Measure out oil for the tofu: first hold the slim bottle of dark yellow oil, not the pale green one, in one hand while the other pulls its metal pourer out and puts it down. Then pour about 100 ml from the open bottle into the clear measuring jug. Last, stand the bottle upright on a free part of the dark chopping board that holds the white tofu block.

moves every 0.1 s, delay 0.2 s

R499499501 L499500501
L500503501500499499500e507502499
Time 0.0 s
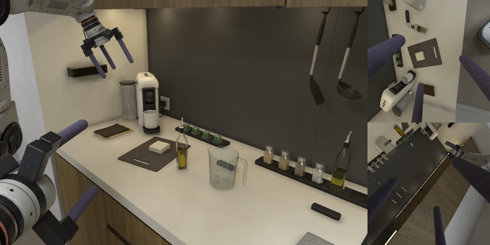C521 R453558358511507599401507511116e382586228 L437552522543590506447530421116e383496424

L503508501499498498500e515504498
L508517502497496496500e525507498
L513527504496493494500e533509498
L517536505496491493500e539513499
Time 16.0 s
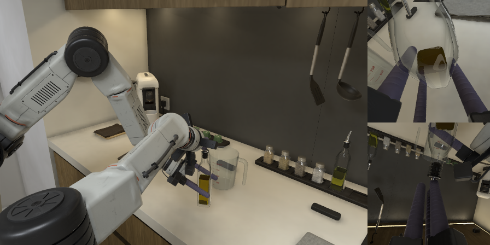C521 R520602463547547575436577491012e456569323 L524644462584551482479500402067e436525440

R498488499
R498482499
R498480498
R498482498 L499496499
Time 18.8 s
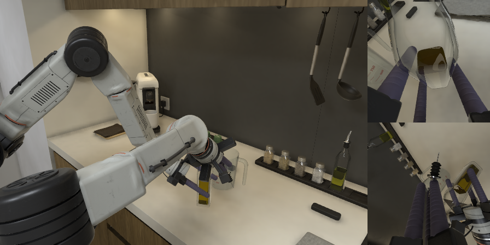C521 R534617446550568554482569430012e454563326 L524644462584551482479500402067e436525440

R509529486487493491500
R509531485487494491500
R509533486487494491500
R508533488488494492500
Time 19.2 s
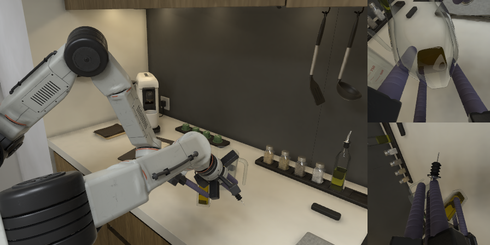C521 R539631440555571545499554416012e454565329 L524644462584551482479500402067e436525440

R507532489490495493500
R504530491493497495500
R501527494496498497500
R500525496498499498500
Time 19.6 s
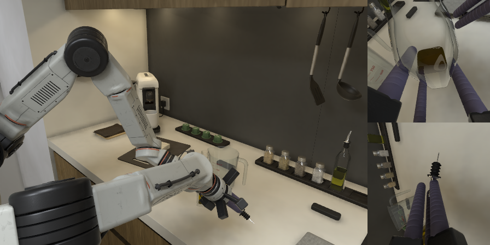C521 R543647436559571538512539408012e455570333 L524644462584551482479500402067e436525440

R499525498
R498522499500500499500
R498517499
R499509498
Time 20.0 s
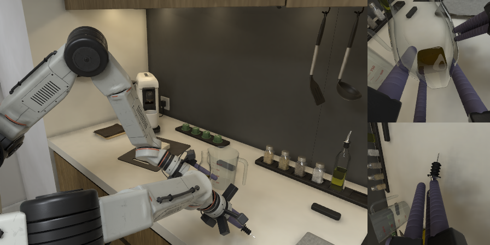C521 R544659435560571536514536408012e455577335 L524644462584551482479500402067e436525440

R498502498
hold
hold
R499499499500500500510
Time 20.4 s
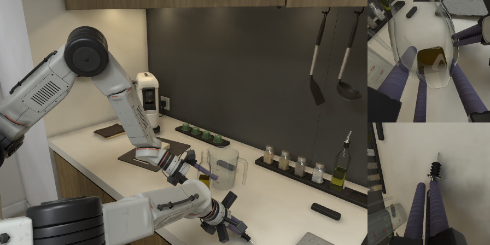C521 R544662435561571536514535408012e455578335 L524644462584551482479500402067e436525440

R499499499500500500509
R498498499
hold
R497498498
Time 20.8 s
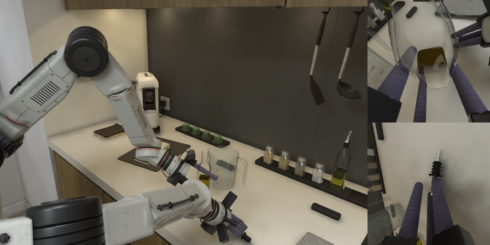C521 R544663435560571536514535407021e455578335 L524644462584551482479500402067e436525440

R492497495
R487495491500500500505
R484492488
R483490486501500499513
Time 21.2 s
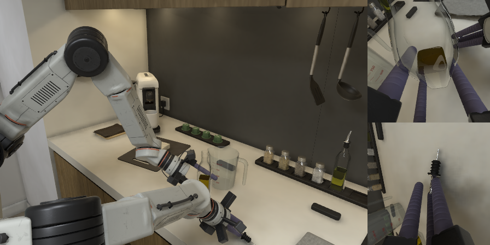C521 R542662433561571536514535408021e456576332 L524644462584551482479500402067e436525440

R483489485
R483486482501500499519
R480481477501501498500e498486471
R477477473502501497519
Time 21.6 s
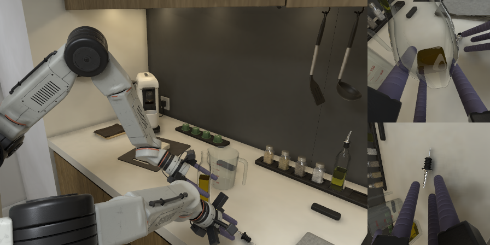C521 R535658427561570537515536408039e455569323 L524644462584551482479500402067e436525440

R478476473502500497500
R481478475501500498507
R485483481501501498500
R490489487
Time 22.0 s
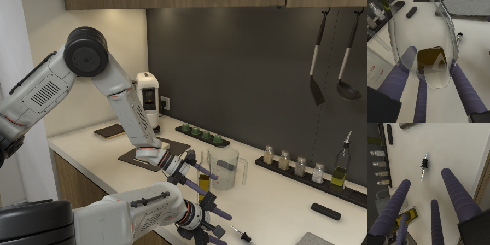C521 R526648416565566539516538409074e453561308 L524644462584551482479500402067e436525440

R495494493
R498498498
hold
hold
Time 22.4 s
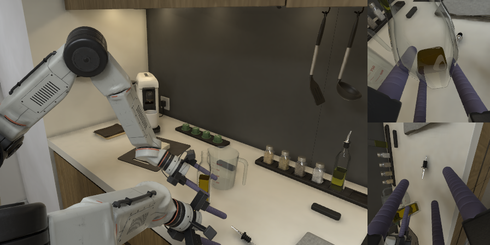C521 R523644412566565539516538409076e452558304 L524644462584551482479500402067e436525440

L498487499
L499476499e490488494
L499463499e483481491
L499454501e476477492
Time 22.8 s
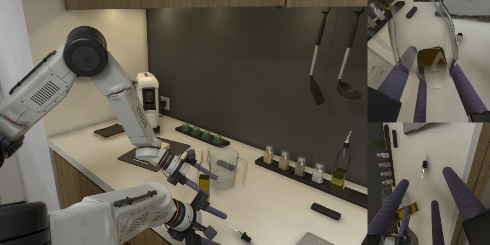C521 R523645412566565538515538409076e452558304 L524641462584551482479500402067e433522439

L501449505502501500500e474477494
L505449511503502499500e476480497
L510452520505502498500e483487502
L514458527507503497500e491494507
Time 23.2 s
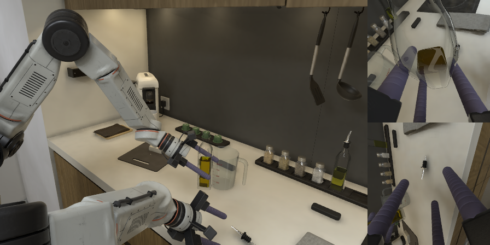C521 R523644412566565538516538409076e452558304 L524622464584551482478502402067e421511436

L517467535508503497500e502501512
L520476541510503496500e511508516
L522485545511504495500e518514520
L522492546511504495500e522519523
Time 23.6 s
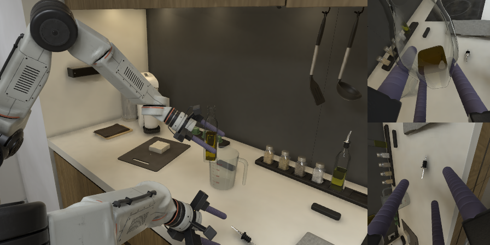C521 R523644412566565538516538409076e452558304 L532606478585550484474514404067e420510441

L522497546512504496500e524522526
L522501546512504495500e524525527
L522504545512504495500e524529528
L522506545512503495500e523532529
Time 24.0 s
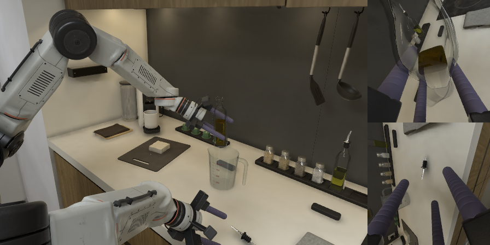C521 R523644412566565538516538409076e452558304 L542604499587548486468532411067e429519452

L522506545512503495500e522535530
L521507545513504494500e520538530
L521509544514504494500e519542530
L520511542515503493500e517544528
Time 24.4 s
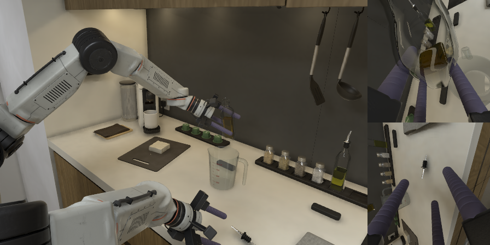C521 R523644412566565538516538409076e452558304 L553607520589544489466550421067e438533465

L517512535517503492500
L513513527517502492500
L508513517516501492500
L503514508516501492500
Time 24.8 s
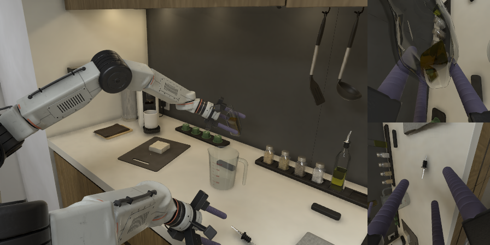C521 R523644412566565538516538409076e452558304 L562614538593537493467571438067e443549476

L500514500515500492500
L497514496513499492500
L497510495510500494500e502510503
L497506497507500497500e500507505
